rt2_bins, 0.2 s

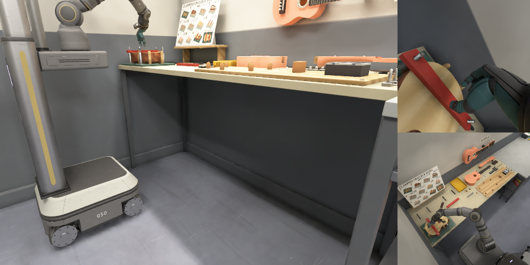R 537 254 934, 23 8 -97, 0 100 8, 24, tips 13 13 104, 13 64 105, 5 36 62. Base. Camera -229 -1298 877, 59 74 -32, 78 -63 -1

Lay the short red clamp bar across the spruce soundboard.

0 128 128 129 128 128 128 177 128 128 128 128 128 128 128 128 128 128 128 128
